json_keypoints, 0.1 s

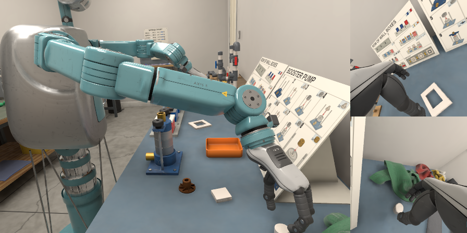R 523 -662 52, 0 0 -100, 19 -98 0, 43, tips 15 18 124, 21 75 125, 4 76 125. L 574 -11 135, -1 5 -100, -99 -16 0, 89, tips 15 5 124, 21 -99 125, 4 -99 125. Base. Camera 263 -971 382, 19 93 -31, 97 -22 -7
{"right": {"points": [522.6, -661.7, 172.2, 516.6, -630.9, 52.2, 528.7, -692.3, 52.2], "thumb": [15.2, 18.0, 124.5], "index": [20.9, 75.3, 125.4], "middle": [4.2, 75.9, 124.8]}, "left": {"points": [574.6, -17.6, 255.3, 519.9, -20.4, 135.4, 627.7, -2.4, 135.5], "thumb": [14.8, 5.1, 124.0], "index": [21.1, -99.4, 125.4], "middle": [4.2, -99.1, 125.1]}, "base": [0.0, 0.0, 0.000]}

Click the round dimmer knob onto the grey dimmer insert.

{"right": {"points": [522.7, -661.7, 168.2, 516.6, -630.8, 48.2, 528.6, -692.4, 48.2], "thumb": [15.4, 17.7, 124.5], "index": [20.9, 74.6, 125.6]}, "left": {"points": [574.5, -16.9, 255.6, 519.9, -20.1, 135.6, 627.9, -2.1, 135.9], "middle": [4.3, -98.8, 125.1]}}
